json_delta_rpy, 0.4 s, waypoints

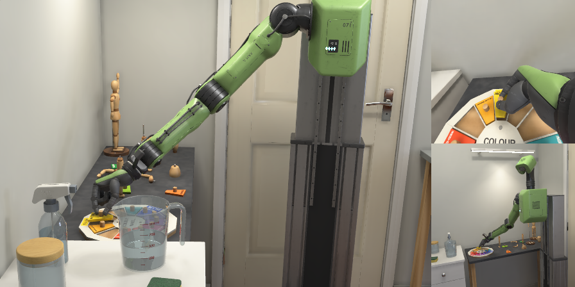R 464 -658 48, 66 0 -75, -2 -100 -1, 3, tips 16 33 124, 16 57 125, 6 45 63, -10 43 56. Base. Camera 1840 -110 651, -95 -15 -26, -16 99 2

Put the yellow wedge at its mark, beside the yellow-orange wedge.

{"arm": {"position": {"x": 0.2, "y": -0.1, "z": -9.8}, "rotation": {"roll": -0.5, "pitch": 0.0, "yaw": 1.0}, "grip": 0.00, "thumb": {"thumb_x": 2.0, "thumb_y": 12.9, "thumb_z": -4.0}, "index": {"index_x": 1.7, "index_y": -11.7, "index_z": -4.5}, "middle": {"middle_x": 0.0, "middle_y": 0.0, "middle_z": -0.1}, "ring": {"ring_x": 0.0, "ring_y": 0.0, "ring_z": -0.1}}}
